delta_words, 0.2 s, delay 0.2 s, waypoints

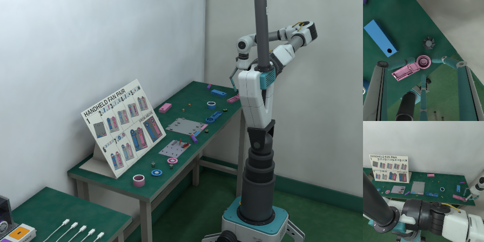R 359 1056 2560, 0 100 0, 98 0 -21, 54, tips 0 -33 200, 29 17 200, -29 17 199. Base. Camera 1097, 0 44 90, 100 0 0

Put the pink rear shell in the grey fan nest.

R down 25 away 1 cw 1 open 1i500500500m500500500
